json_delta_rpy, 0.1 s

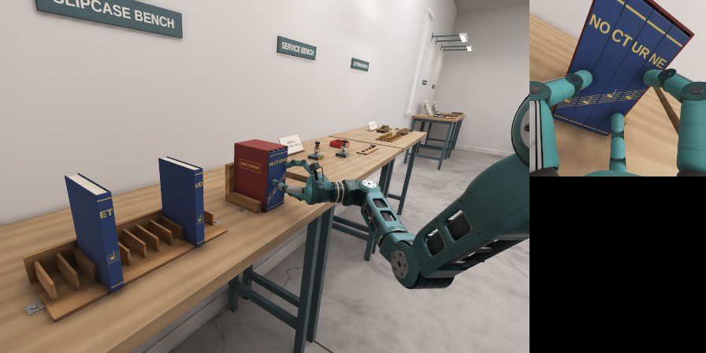R 469 -434 101, 92 -39 0, -39 -92 0, 71, tips 0 -43 152, 38 22 152, -38 22 152. Base. Camera 336 354 377, 23 -92 -32, -96 -26 5

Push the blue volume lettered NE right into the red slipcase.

{"arm": {"position": {"x": -12.5, "y": 4.6, "z": 0.1}, "grip": 0.51, "thumb": {"thumb_x": 0.0, "thumb_y": -2.3, "thumb_z": -0.2}, "index": {"index_x": 3.2, "index_y": 1.8, "index_z": -0.2}, "middle": {"middle_x": -3.3, "middle_y": 1.9, "middle_z": -0.3}}}
